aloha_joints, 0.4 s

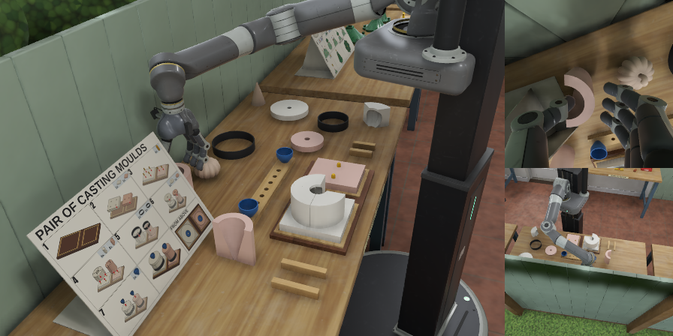R joints -5 108 91 76 -141 105 144, 521 454 935, 0 0 -100, -11 -99 0, 48, tips 0 -37 176, 30 34 178, 0 34 178, -30 34 178. Torso joints 980. Base. Camera -357 1157 1619, 55 -63 -54, -78 -63 -7
[-0.090, 1.882, 1.588, 1.322, -2.454, 1.828, 2.520, 0.31, 0.000, -0.037, 0.176, 0.030, 0.034, 0.178, 0.000, 0.034, 0.178, -0.030, 0.034, 0.178, 0.980, 0.000, 0.000, 0.000]

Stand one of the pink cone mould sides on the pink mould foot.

[-0.095, 1.922, 1.591, 1.302, -2.483, 1.806, 2.517, 0.27, 0.000, -0.033, 0.176, 0.030, 0.032, 0.178, 0.000, 0.032, 0.178, -0.030, 0.032, 0.178, 0.981, 0.000, 0.000, 0.000]
